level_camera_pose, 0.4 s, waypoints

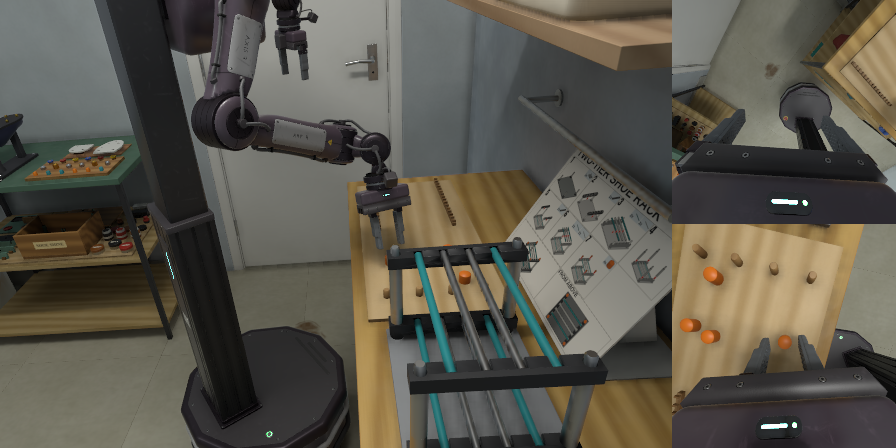R 76 564 897, 11 94 -33, -95 0 -31, 40. L -149 301 1467, 0 100 0, 56 0 -83, 110. Base. Camera 634, -4 49 87, 100 8 0
R519641474511594467405500469040 L463575617500600500556500417110 B500500500

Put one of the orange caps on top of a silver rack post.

R519642475511594467405500469040
